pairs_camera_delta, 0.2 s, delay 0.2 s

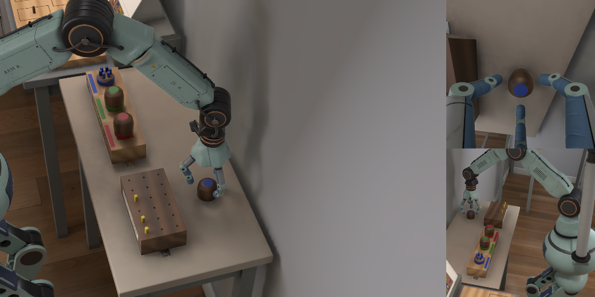R -38 81 1815, -8 69 72, 100 6 6, 70, tips 0 -43 146, 37 21 146, -37 22 146. Base. Camera 1427, 7 -68 -72

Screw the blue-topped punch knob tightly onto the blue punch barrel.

position x=-2 y=+16 z=+16 index index_x=+0 index_y=+0 index_z=+0 middle middle_x=+0 middle_y=+0 middle_z=+0 | base forward=+0 left=+0 turn_left=+0.0
